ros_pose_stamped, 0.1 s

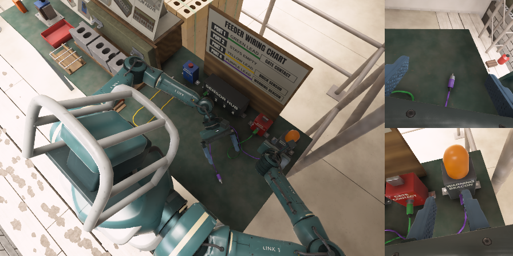R 530 -265 162, 75 1 -66, 1 -100 0, 38. L 357 -121 152, -32 -77 -54, -93 37 3, 110. Base. Camera 57 -216 1071, 30 26 -92, 66 -75 0
right_pose: {position: {x: 0.5299, y: -0.2646, z: 0.1622}, orientation: {x: -0.911, y: -0.004, z: -0.412, w: 0.002}}
right_gripper: {position: 0.0376}
left_pose: {position: {x: 0.3569, y: -0.1211, z: 0.1517}, orientation: {x: 0.500, y: -0.722, z: 0.258, w: 0.403}}
left_gripper: {position: 0.1100}
base: {forward: 0.0000, left: 0.0000, turn_left: 0.000}

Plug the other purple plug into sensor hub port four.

right_pose: {position: {x: 0.5299, y: -0.2644, z: 0.1622}, orientation: {x: -0.911, y: -0.004, z: -0.412, w: 0.002}}
left_pose: {position: {x: 0.3389, y: -0.1308, z: 0.1058}, orientation: {x: 0.482, y: -0.737, z: 0.252, w: 0.400}}
